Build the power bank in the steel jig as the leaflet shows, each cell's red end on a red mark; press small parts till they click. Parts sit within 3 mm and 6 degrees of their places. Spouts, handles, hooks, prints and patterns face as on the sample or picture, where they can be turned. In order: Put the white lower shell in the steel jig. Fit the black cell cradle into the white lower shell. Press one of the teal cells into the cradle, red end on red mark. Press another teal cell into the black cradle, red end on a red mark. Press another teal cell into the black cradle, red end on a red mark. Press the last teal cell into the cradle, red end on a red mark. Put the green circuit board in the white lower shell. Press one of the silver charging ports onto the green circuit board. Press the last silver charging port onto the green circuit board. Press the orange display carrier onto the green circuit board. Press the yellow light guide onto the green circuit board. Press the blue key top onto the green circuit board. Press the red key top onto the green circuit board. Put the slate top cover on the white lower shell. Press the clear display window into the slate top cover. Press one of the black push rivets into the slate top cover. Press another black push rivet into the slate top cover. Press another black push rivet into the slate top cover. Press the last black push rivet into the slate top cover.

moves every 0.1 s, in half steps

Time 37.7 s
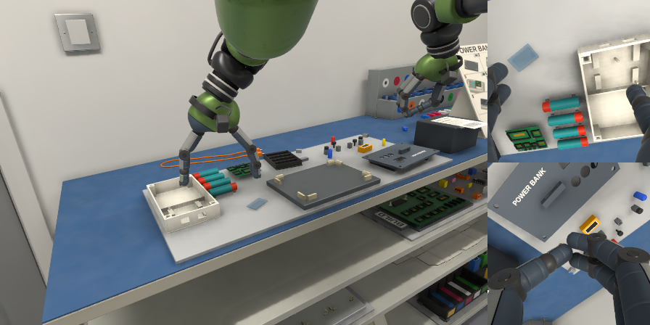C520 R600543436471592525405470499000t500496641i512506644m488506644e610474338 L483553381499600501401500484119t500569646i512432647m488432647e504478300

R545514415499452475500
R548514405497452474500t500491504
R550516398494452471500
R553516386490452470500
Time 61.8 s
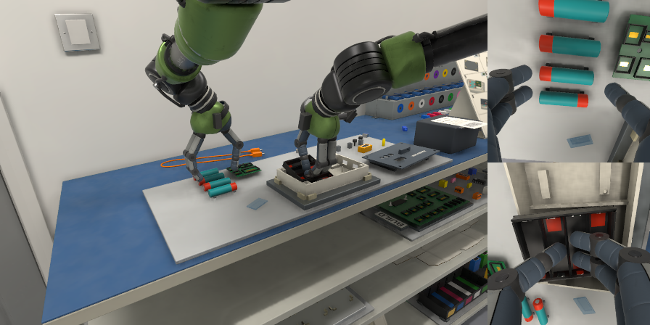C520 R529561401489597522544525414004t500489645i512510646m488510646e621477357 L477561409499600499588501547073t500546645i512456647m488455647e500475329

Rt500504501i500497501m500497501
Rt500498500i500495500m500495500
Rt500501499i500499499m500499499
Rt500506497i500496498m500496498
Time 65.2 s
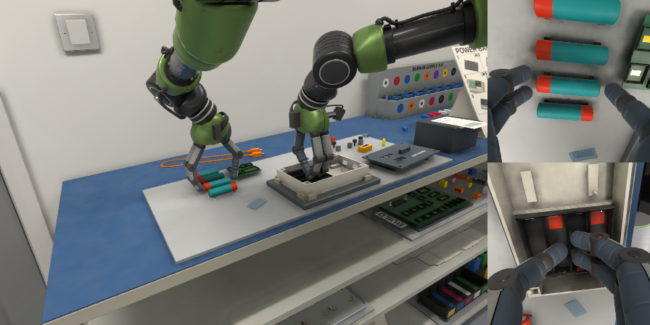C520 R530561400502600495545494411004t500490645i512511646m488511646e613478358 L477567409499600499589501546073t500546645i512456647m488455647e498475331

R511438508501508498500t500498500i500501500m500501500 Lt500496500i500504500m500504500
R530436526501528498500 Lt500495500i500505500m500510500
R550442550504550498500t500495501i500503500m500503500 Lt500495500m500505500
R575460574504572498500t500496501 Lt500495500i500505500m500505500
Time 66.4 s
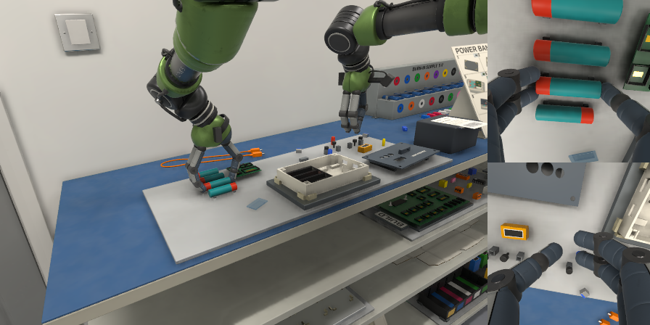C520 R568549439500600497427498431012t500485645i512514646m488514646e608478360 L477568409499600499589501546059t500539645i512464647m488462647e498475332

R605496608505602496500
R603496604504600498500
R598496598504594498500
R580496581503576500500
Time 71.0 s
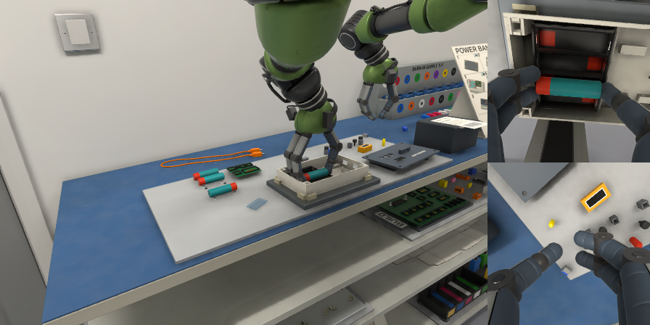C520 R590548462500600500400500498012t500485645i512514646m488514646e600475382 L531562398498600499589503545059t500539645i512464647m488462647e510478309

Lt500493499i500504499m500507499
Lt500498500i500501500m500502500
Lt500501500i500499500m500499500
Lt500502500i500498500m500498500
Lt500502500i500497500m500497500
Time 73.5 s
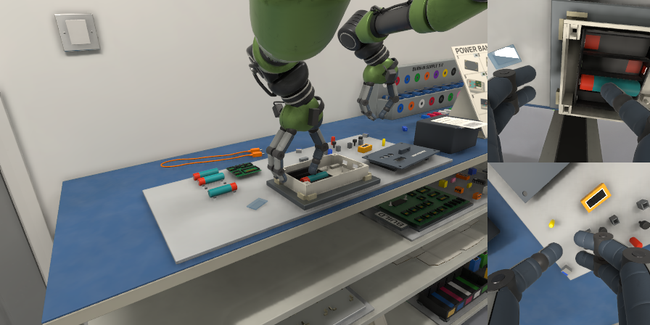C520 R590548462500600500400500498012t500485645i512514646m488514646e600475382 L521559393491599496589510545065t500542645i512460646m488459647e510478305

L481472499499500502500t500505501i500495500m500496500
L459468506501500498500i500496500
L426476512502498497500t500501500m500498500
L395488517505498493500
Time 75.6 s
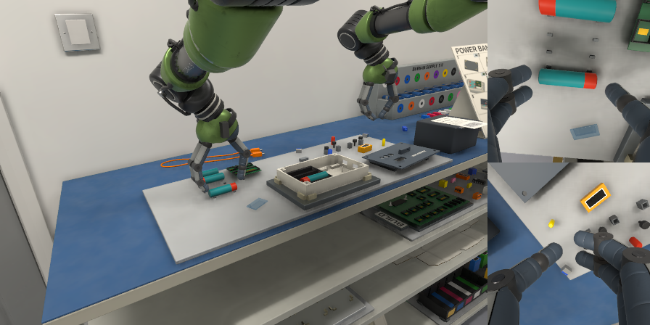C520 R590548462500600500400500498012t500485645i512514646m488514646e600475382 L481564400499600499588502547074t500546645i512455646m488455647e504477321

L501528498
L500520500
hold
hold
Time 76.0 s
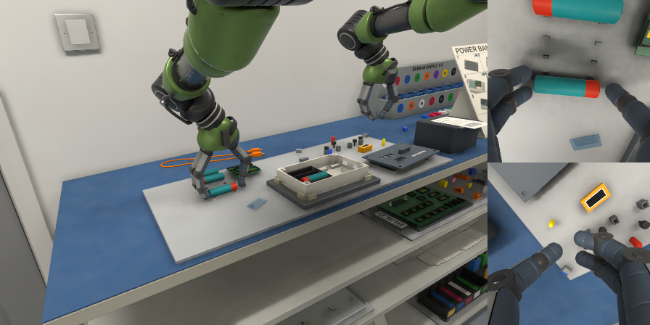C520 R590548462500600500400500498012t500485645i512514646m488514646e600475382 L481568401499600499588501547074t500546645i512455646m488455647e503477323

hold
Lt500495500i500505500m500508500
Lm500510500
Lt500495500i500505500m500505500
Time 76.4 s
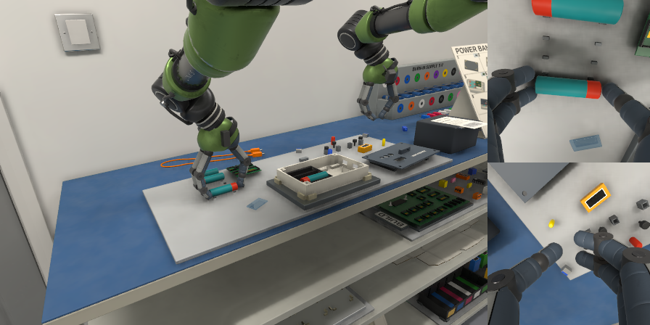C520 R590548462500600500400500498012t500485645i512514646m488514646e600475382 L481568401499600499588502547067t500543645i512458646m488460647e503477323

Lt500495500i500505500m500499500
Lt500499500i500505500
Lt500499500i500501500m500502500
Lt500496500i500502500m500506500
Lt500492499i500504499m500508499
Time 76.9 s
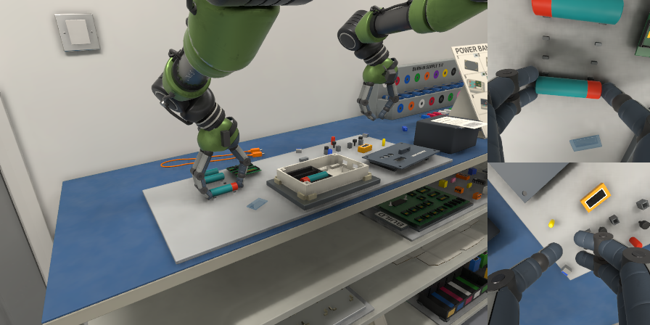C520 R590548462500600500400500498012t500485645i512514646m488514646e600475382 L481568401499600499588502547062t500541645i512462646m488461647e503477323

Lt500491499i500505499m500508499
Lt500490499i500507500m500509499
hold
Li500506500m500509499
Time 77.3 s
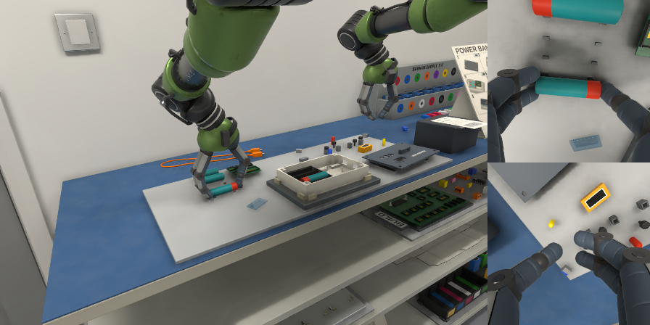C520 R590548462500600500400500498012t500485645i512514646m488514646e600475382 L481568401499600499588502547059t500539645i512463647m488462647e503477323

hold
hold
L500488497
L500474497
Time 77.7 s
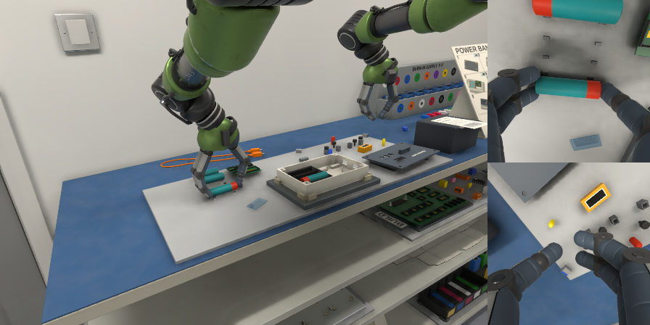C520 R590548462500600500400500498012t500485645i512514646m488514646e600475382 L481567401499600499588502547059t500539645i512463647m488462647e503477322

L500456497
L504444498
L518438498501500498500
L537440499
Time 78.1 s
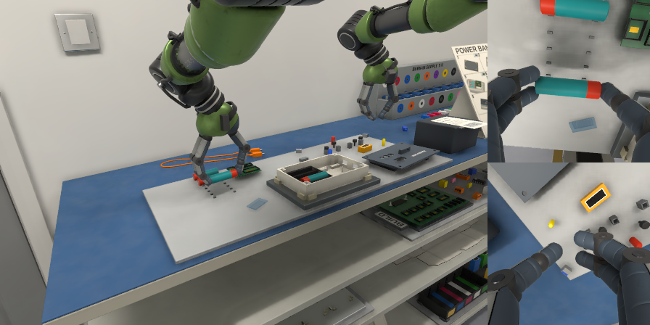C520 R590548462500600500400500498012t500485645i512514646m488514646e600475382 L482560401499600499588501548059t500539645i512463647m488462647e505477319

L568454501
L594470502
L617484504500502500500
L627490503
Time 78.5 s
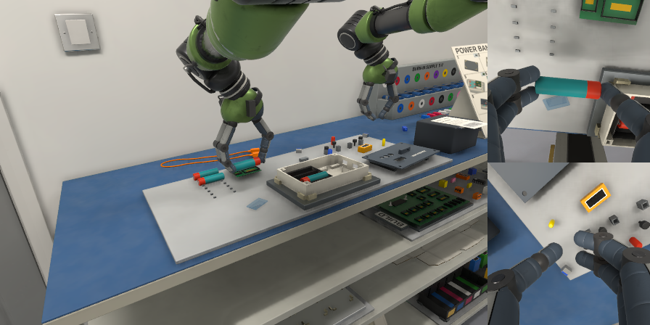C520 R590548462500600500400500498012t500485645i512514646m488514646e600475382 L495554401499600499588501547059t500539645i512463647m488462647e508478314

L630492506
L630494503
L624500504
L613506503
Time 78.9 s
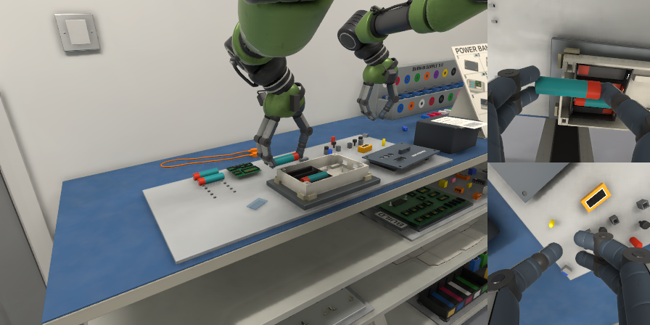C520 R590548462500600500400500498012t500485645i512514646m488514646e600475382 L518553402498600499588502547059t500539645i512463647m488462647e510478310

L587514502
L559520500
L530516499
L514510498
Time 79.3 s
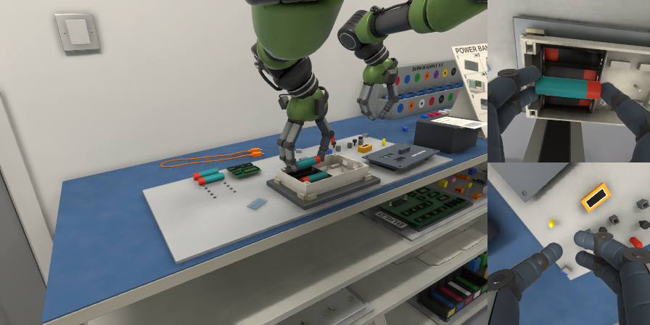C520 R590549462500600500400500498012t500485645i512514646m488514646e600475382 L528556403499600499588501547059t500539645i512463647m488462647e510478311

hold
hold
hold
L498508499501502498500
L498518499
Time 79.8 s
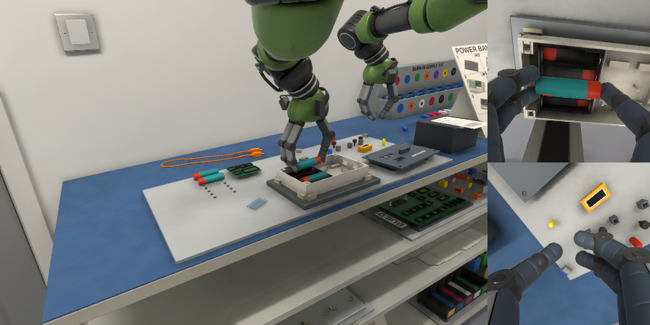C520 R590548462500600500400500498012t500485645i512514646m488514646e600475382 L528556403499600500588501547059t500539645i512463647m488462647e510478311

L497526500
L498528499
L498520499
hold
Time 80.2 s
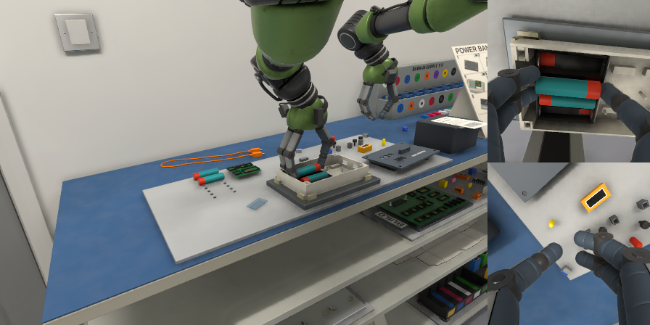C520 R590549462500600500400500498012t500485645i512514646m488514646e600475382 L528561403500600500589500546059t500539645i512463647m488462647e510478313

hold
hold
L500502497t500493499i500505499m500507499
Lt500498500i500502500m500502500
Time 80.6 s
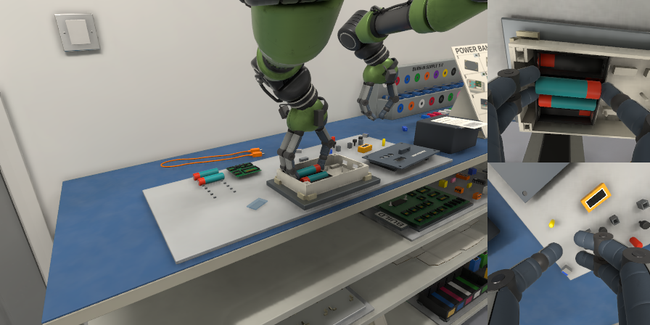C520 R590549462500600500400500498012t500485645i512514646m488514646e600475382 L528561403500600500589500546059t500539645i512463647m488462647e510478313

Lt500501500i500499500m500499500
Lt500502500i500498500m500497500
Lt500502500i500497500
Lm500497500
L500498497i500497500m500497500
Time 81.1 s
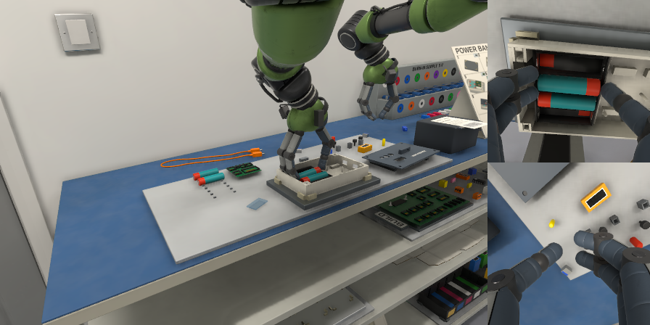C520 R590549462500600500400500498012t500485645i512514646m488514646e600475382 L528561403499600500589501546063t500542645i512462646m488461647e510478313

L500488497m500496500
L498474496500500500500
L495466494499500502500m500496500
L487466491498500503500i500499500m500499500
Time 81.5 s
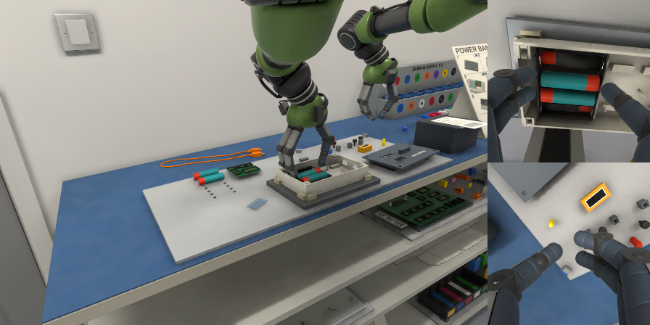C520 R590549462500600500400500498012t500485645i512514646m488514646e600475382 L528559403499600500589501546066t500542645i512460646m488458647e510478312

L471476482496500509500m500501500
L453486472492500514500
L450498470491500516500
L458504476492500514500
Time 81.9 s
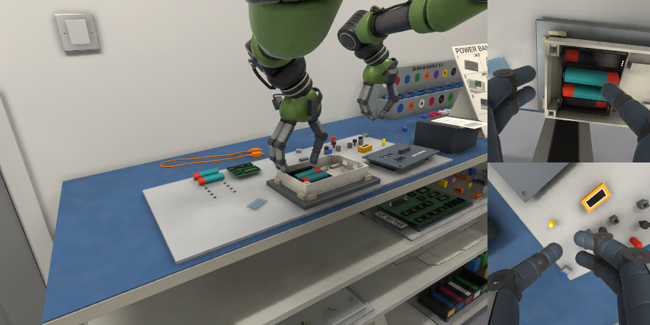C520 R590549462500600500400500498012t500485645i512514646m488514646e600475382 L523556400494600497589506546066t500542645i512459646m488458647e510478309

L476512486
L489516492
L496520495
L500520497
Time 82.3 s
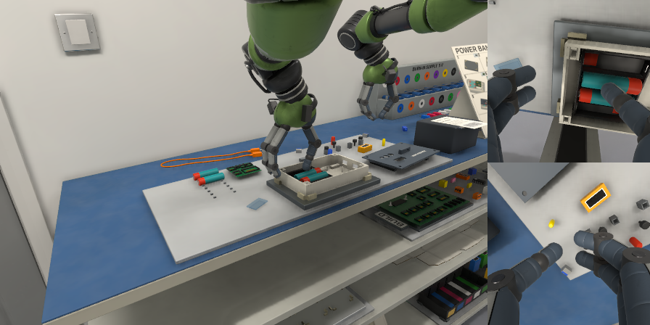C520 R590548462500600500400500498012t500485645i512514646m488514646e600475382 L518558398489599494588512546066t500542645i512459646m488459647e510478309

hold
hold
hold
Lt500502501
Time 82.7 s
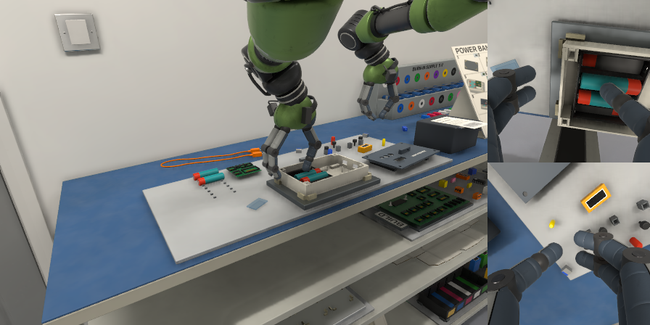C520 R590548462500600500400500499012t500485645i512514646m488514646e600475382 L519559398490599495588511546065t500541645i512459646m488459647e510478309

hold
hold
L498494496t500503501
L497480498t500507501i500496500m500497500
L481472506t500508501m500496500
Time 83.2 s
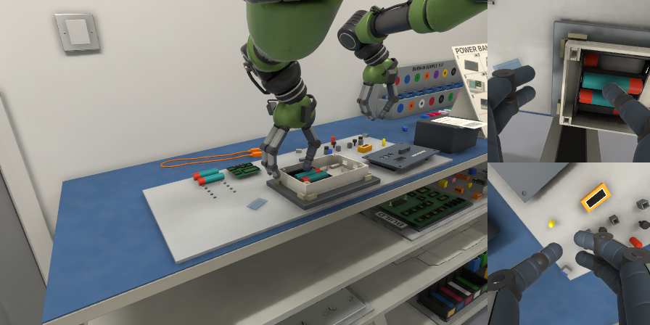C520 R590549462500600500400500498012t500485645i512514646m488514646e600475382 L518558398490599495588511546068t500544646i512459646m488458647e510478309

L462468520500500500500t500504500
L429476536502500497500t500500499i500498500m500498500
L401486551503500495500
L380494560505500493500t500499500
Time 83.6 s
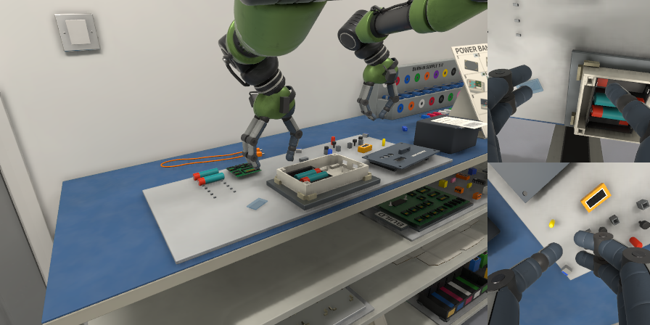C520 R590548462500600500400500498012t500485645i512514646m488514646e600475382 L507554404492600496589509546074t500547645i512455646m488455647e509478313

L371498566503500495500
L367502568505500493500
L369508569503500495500
L371520566505500493500
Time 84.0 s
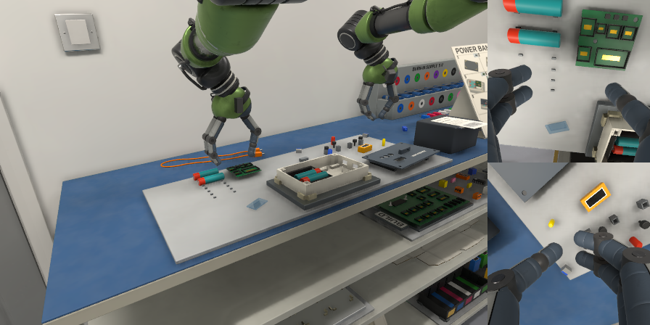C520 R590549462500600500400500498012t500485645i512514646m488514646e600475382 L485555416496600498589505546074t500547646i512455646m488455647e503476328

L379530562503500495500
L402536549503500495500
L429534536
L461522517501500498500
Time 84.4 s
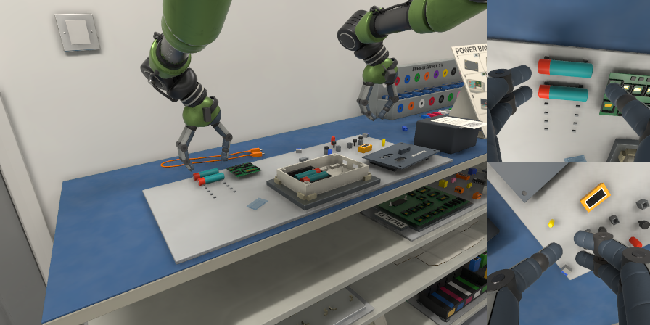C520 R590549462500600500400500498012t500485645i512514646m488514646e600475382 L471560423499600499589501546074t500546646i512455646m488455647e492469345

hold
L496502499
hold
L501498498
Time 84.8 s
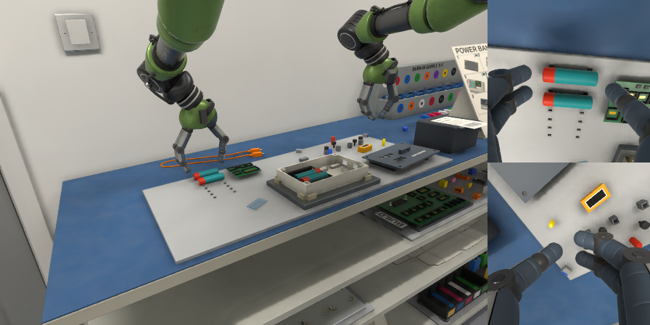C520 R590548462500600500400500498012t500485645i512514646m488514646e600475382 L468562424499600499589501546074t500546646i512455646m488455647e490467348

hold
L501502498
L504510498
L504518498
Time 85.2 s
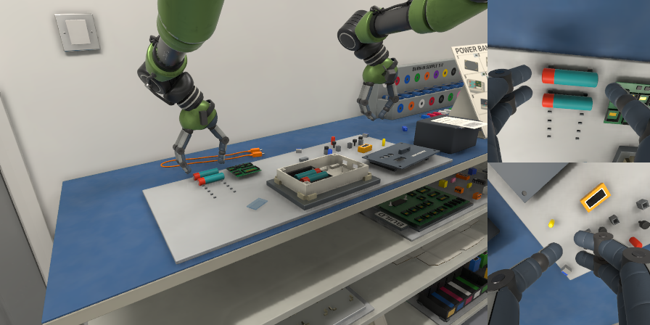C520 R590549462500600500400500498012t500485645i512514646m488514646e600475382 L468562424499600499589501546074t500546646i512455646m488455647e489467348

L504526498
L503526500
L501526498
L501518498
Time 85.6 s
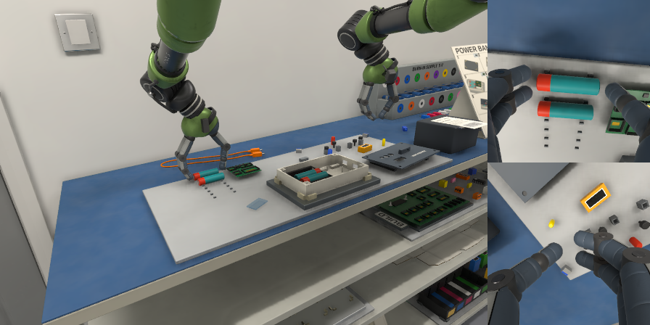C520 R590548462500600500400500498012t500485645i512514646m488514646e600475382 L469567424499600499589501546074t500546646i512455646m488455647e488465351

L502510497
hold
hold
Lt500492500i500505500m500508500
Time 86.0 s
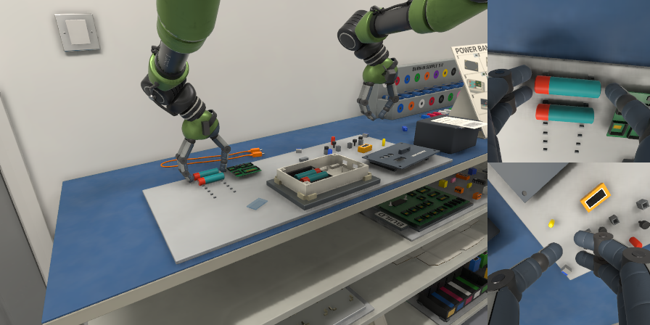C520 R590548462500600500400500498012t500485645i512514646m488514646e600475382 L469568424499600499589501546074t500546646i512455646m488455647e488465352

L500498497t500490500m500510500
Lt500495500i500505500m500505500
Lt500495500i500505500
Lt500501500i500505500
Lt500498500i500501500m500502500
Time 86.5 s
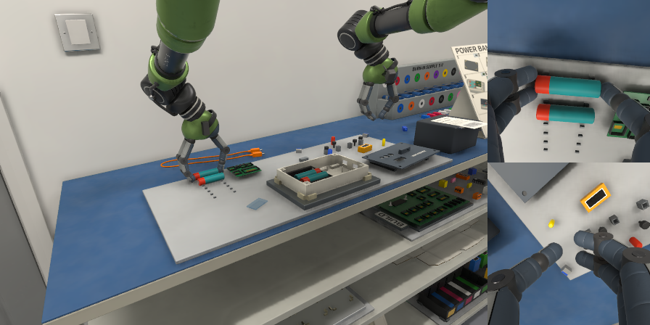C520 R590549462500600500400500498012t500485645i512514646m488514646e600475382 L469568424499600499589501546062t500539646i512461647m488460647e487465352

Lt500495499i500503500m500505499
Lt500491499i500505500m500507499
Lt500490498i500506499m500507499
Li500507499m500508499
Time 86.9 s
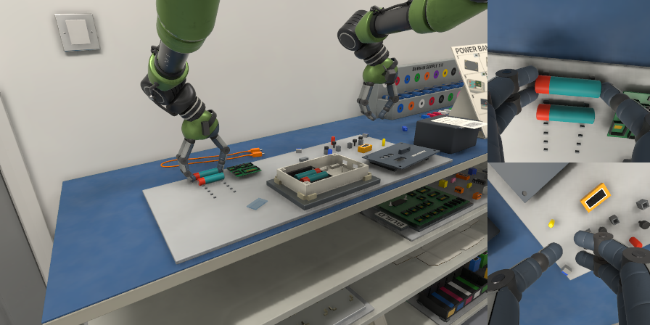C520 R590548462500600500400500498012t500485645i512514646m488514646e600475382 L469568424499600499589501546060t500539645i512462647m488462647e487465352

Lt500491499
Lm500509499
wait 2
L501484498
L501468498
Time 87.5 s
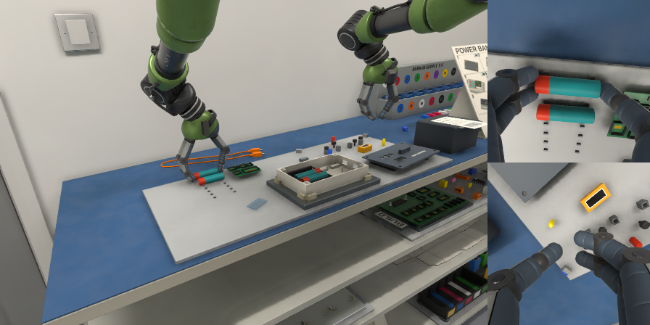C520 R590548462500600500400500498012t500485645i512514646m488514646e600475382 L469568424499600499589501546059t500538645i512462646m488462647e488465352

L501450498
L505438496500504500500
L514436490502518501500
L529444483502536501500
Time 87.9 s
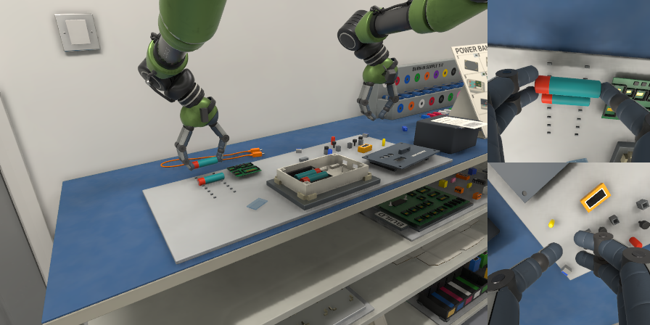C520 R590548462500600500400500498012t500485645i512514646m488514646e600475382 L469559424499600500590501544059t500538645i512462646m488462647e491468346

L544462475504562501500
L558478470506582502500
L568490465508596503500
L574496464508600506500
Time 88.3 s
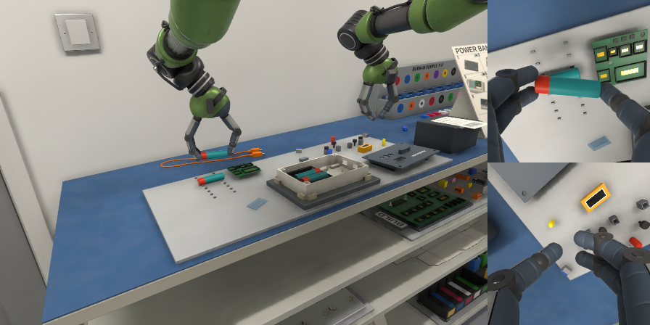C520 R590548462500600500400500498012t500485645i512514646m488514646e600475382 L476554421498600503599502512059t500538645i512462646m488462647e495471342

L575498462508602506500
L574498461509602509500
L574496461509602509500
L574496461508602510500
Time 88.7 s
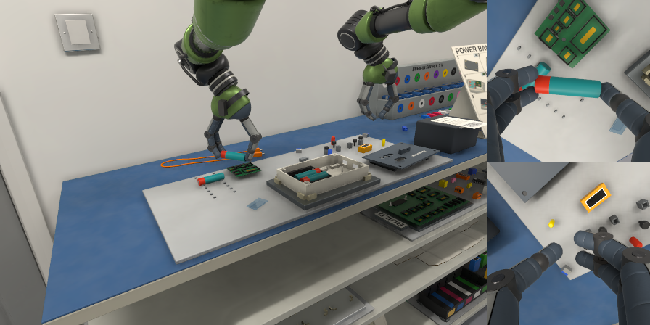C520 R590548462500600500400500498012t500485645i512514646m488514646e600475382 L490554414497599511586508449059t500538645i512462646m488462647e501473338

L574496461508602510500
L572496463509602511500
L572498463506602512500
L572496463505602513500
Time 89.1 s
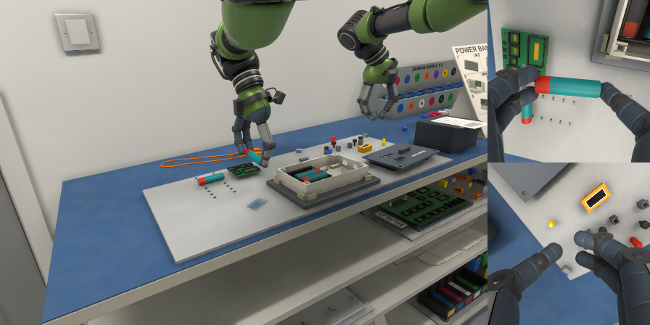C520 R590549462500600500400500498012t500485645i512514646m488514646e600475382 L502554409499599517543516411059t500538645i512462646m488462647e507475332

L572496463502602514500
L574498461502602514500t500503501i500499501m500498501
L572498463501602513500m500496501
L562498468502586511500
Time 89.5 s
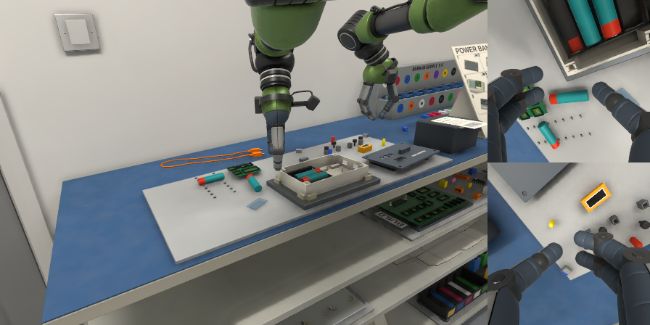C520 R590549462500600500400500498012t500485645i512514646m488514646e600475382 L514553403501598518486518403051t500534645i512466647m488467647e511477325

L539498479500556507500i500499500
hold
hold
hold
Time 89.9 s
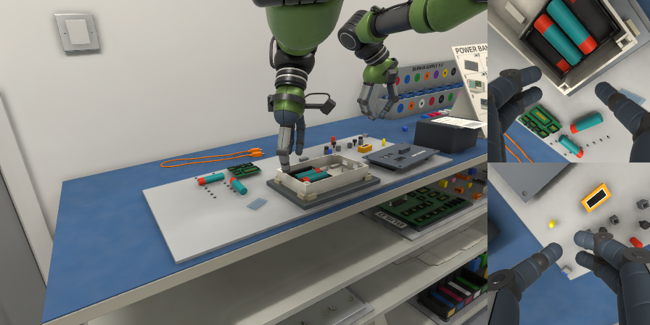C520 R590548462500600500400500498012t500485645i512514646m488514646e600475382 L519553400502598518462517409053t500536646i512465647m488465647e512477323

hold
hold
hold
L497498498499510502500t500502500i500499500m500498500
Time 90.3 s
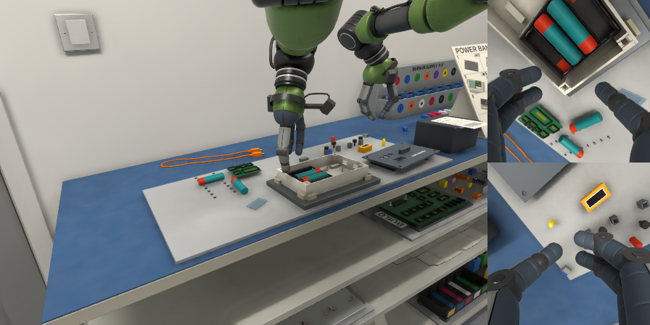C520 R590549462500600500400500498012t500485645i512514646m488514646e600475382 L519553400502598518462517409053t500536646i512465647m488465647e512477323

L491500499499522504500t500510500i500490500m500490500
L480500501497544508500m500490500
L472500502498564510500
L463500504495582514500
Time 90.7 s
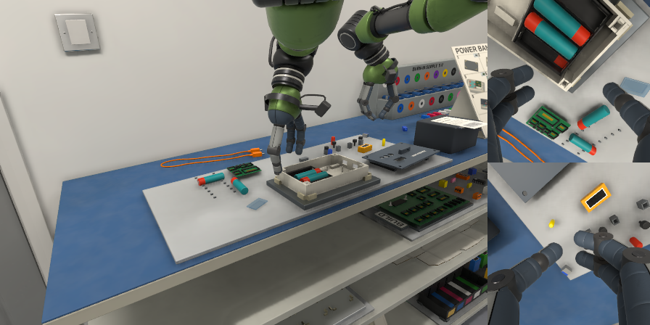C520 R590549462500600500400500498012t500485645i512514646m488514646e600475382 L516553401503599516445515418071t500545646i512456647m488457647e512477323

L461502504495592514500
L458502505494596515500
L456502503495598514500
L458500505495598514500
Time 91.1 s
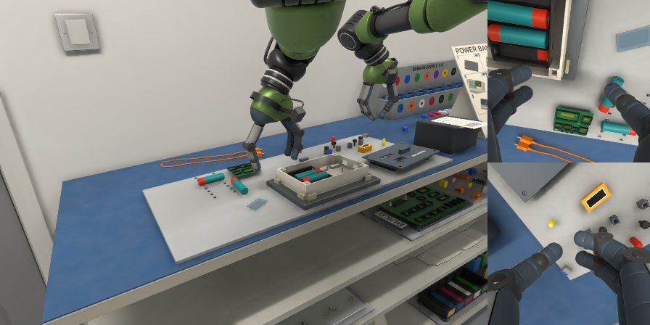C520 R590549462500600500400500498012t500485645i512514646m488514646e600475382 L509554402503599512410507457073t500546646i512455647m488456647e511477320

L458500505494598513500
L458500505495598511500
L456502503495600511500
L456506503494600508500
